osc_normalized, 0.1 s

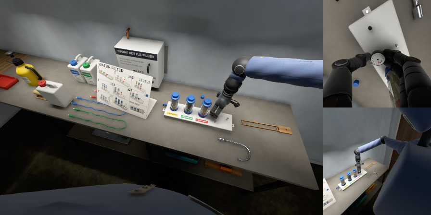R 745 -187 71, 0 0 -100, -86 51 0, 31, tips 0 -27 176, 15 25 178, -15 28 178. Base. Camera 129 15 828, 58 17 -80, 28 -96 -1

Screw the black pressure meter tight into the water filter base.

[0.000, 0.000, 0.000, 0.000, 0.000, 0.000, 0.54, 0.000, -0.009, 0.000, 0.000, 0.010, 0.000, 0.000, 0.010, 0.000, 0.000, 0.000, 0.000]
